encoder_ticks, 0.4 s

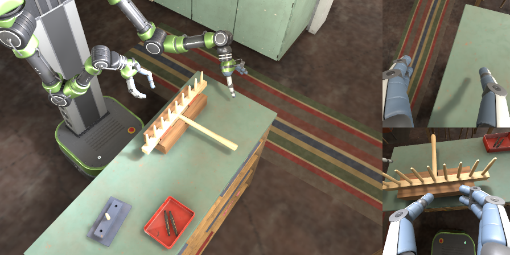R joints -35 5 139 17 -89 111, 478 42 207, 71 8 -70, 11 -99 0, 50, tips 0 -34 145, 12 33 146, -12 33 147. L joints 27 26 88 40 -90 78, 684 443 71, 48 23 -85, 32 -94 -8, 126, tips 0 75 145, 12 -74 147, -12 -74 147. Torso joints 536. Base. Camera 1264 -584 1406, -36 42 -83, 75 66 1
1645,2105,3634,2243,1039,3306,50,0,-34,145,12,33,146,-12,33,147,2350,2349,3049,2501,1027,2938,126,0,75,145,12,-74,147,-12,-74,147,536,0,0,2048

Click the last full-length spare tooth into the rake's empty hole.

done
